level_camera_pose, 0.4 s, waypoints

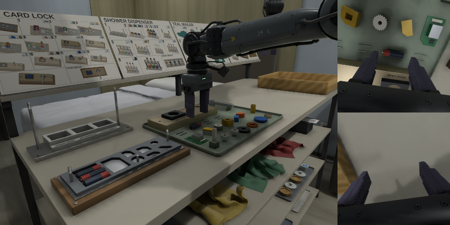R 494 49 1113, 0 100 0, -73 0 -69, 94. L 86 206 682, 0 100 -1, -72 0 -69, 59. Base. Camera 271, -1 29 96, 100 3 0
R623512528500600500427500431094 L522552421500600499428500431059 B500500500

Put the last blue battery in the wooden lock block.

L522562421500600500426500432059
